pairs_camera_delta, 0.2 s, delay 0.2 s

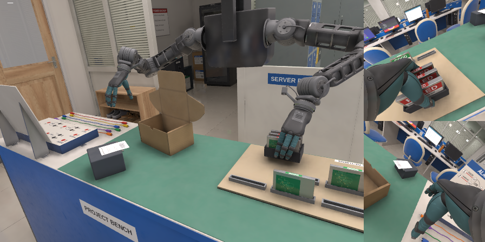R -282 -97 1138, 10 93 36, -56 36 -75, 96, tips 15 -12 123, 21 106 124, 4 106 125, -13 107 122. L 340 90 814, -10 87 49, 56 -36 75, 69, tips 16 -5 125, 21 -91 128, 4 -87 125, -13 -88 121. Base. Camera 465, -10 -93 -36

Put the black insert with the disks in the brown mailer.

R: position x=+0 y=+0 z=-1 | L: position x=-8 y=-82 z=-34 rotation rx=-0.3 ry=+0.0 rz=+0.0 grip=-15 thumb thumb_x=+1 thumb_y=-26 thumb_z=-2 index index_x=+0 index_y=+5 index_z=+1 middle middle_x=+0 middle_y=+12 middle_z=-1 ring ring_x=+0 ring_y=+1 ring_z=+0 | base forward=+0 left=+0 turn_left=+0.0
